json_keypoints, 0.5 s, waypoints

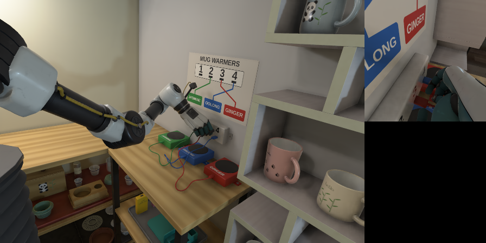R 479 -656 123, 29 -43 -85, -83 -56 0, 17, tips 17 24 105, 17 67 108, 7 44 74, -10 40 66, -22 39 59. Base. Camera -315 -447 472, 93 -12 -35, -10 -99 8
{"arm": {"points": [444.0, -604.2, 225.9, 494.5, -645.5, 123.5, 464.1, -666.1, 123.4], "thumb": [16.9, 23.5, 105.0], "index": [17.3, 66.7, 108.2], "middle": [6.7, 43.6, 73.6], "ring": [-9.9, 40.2, 65.5], "little": [-21.7, 38.8, 59.3]}, "base": [0.0, 0.0, 0.000]}

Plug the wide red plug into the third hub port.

{"arm": {"points": [391.1, -545.1, 272.1, 453.2, -588.8, 177.7, 429.4, -611.2, 178.1], "thumb": [16.9, 27.5, 106.0], "index": [17.3, 66.7, 107.3], "middle": [5.7, 43.6, 74.6], "ring": [-9.9, 40.2, 66.2], "little": [-21.5, 38.8, 59.3]}, "base": [0.1, -0.2, 0.000]}
